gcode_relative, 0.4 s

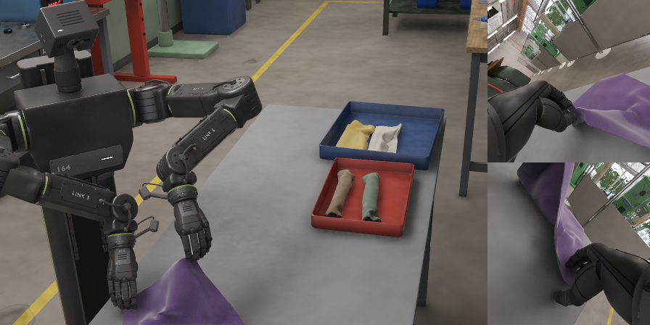R 513 -21 833, 3 -1 -100, 94 -33 3, 44, tips 13 11 104, 18 69 105, 3 67 106, -11 68 102, -23 70 92. L 619 89 966, 17 -2 -99, -98 14 -17, 0, tips 14 -37 102, 18 -49 105, 4 -47 104, -11 -43 102, -24 -45 92. Base. Camera 1785 -311 1757, -82 38 -43, 44 90 -5

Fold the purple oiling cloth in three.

T1 G91 G1 X2.0 Y1.9 Z0.6 A0.1 B-0.5 C-3.0 S43.3
T1 M100 (thumb) 1.1 8.3 1.1
T1 M100 (index) 0.0 -2.3 0.1
T1 M100 (middle) 0.0 -1.7 -0.2
T1 M100 (ring) 0.0 -6.5 0.0
T1 M100 (little) -0.1 -6.2 0.0
